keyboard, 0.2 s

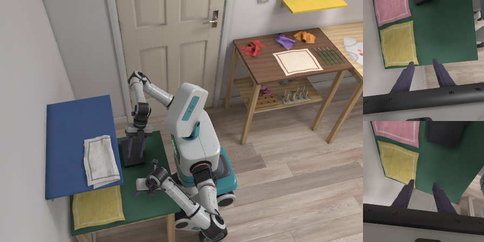R -225 1413 973, -19 88 -43, 92 31 22, 52. L -170 1413 753, -35 92 18, 92 31 23, 52. Base. Camera 2419, 1 76 65, 100 -1 0

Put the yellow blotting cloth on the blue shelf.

R> a3 f13 s4 L> a4 f14 w2
